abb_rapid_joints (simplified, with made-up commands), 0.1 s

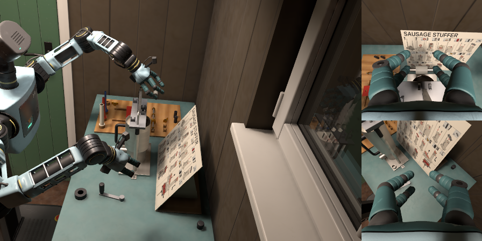R joints 83 74 -57 98 -70 75 -114, 534 -292 1079, 46 54 -71, 76 -64 0, 28, tips 19 -22 131, 19 22 131, -19 22 131, -19 -23 131. L joints 126 26 -99 85 -99 75 -29, 620 82 1161, 73 -2 -69, -1 -100 2, 43, tips 19 30 131, 19 -29 131, -19 -32 131, -19 31 132. Torso joints 612. Base. Camera 571 -1144 1870, 11 82 -57, 99 -4 13
T_ROB_R: MoveAbsJ [82.8,74.1,-57.1,98.2,-69.7,74.9,-114.2], v10, fine, tool0;
T_ROB_R: g_MoveTo 28.4;
T_ROB_R: Set_thumb [18.7,-22.2,130.9];
T_ROB_R: Set_index [18.6,22.3,130.8];
T_ROB_R: Set_middle [-18.6,22.2,130.8];
T_ROB_R: Set_ring [-18.6,-22.6,130.9];
T_ROB_L: MoveAbsJ [125.6,25.7,-99.0,84.7,-98.5,74.6,-28.7], v10, fine, tool0;
T_ROB_L: g_MoveTo 43.0;
T_ROB_L: Set_thumb [18.5,29.8,131.0];
T_ROB_L: Set_index [18.6,-29.4,131.2];
T_ROB_L: Set_middle [-18.6,-31.8,131.3];
T_ROB_L: Set_ring [-18.6,31.4,131.5];
Set_torso [612.2];
Set_base [0.0,0.0,0.0];

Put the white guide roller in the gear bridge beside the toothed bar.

T_ROB_R: MoveAbsJ [82.9,74.0,-57.1,98.1,-69.8,74.9,-114.1], v10, fine, tool0;
T_ROB_R: g_MoveTo 28.6;
T_ROB_R: Set_index [18.6,22.4,130.7];
T_ROB_R: Set_middle [-18.6,22.9,131.0];
T_ROB_L: MoveAbsJ [127.5,28.3,-101.0,97.6,-102.7,75.0,-17.7], v600, fine, tool0;
T_ROB_L: Set_thumb [18.5,30.0,131.0];
T_ROB_L: Set_index [18.6,-29.8,131.3];
T_ROB_L: Set_middle [-18.6,-17.3,129.2];
T_ROB_L: Set_ring [-18.6,17.5,128.4];
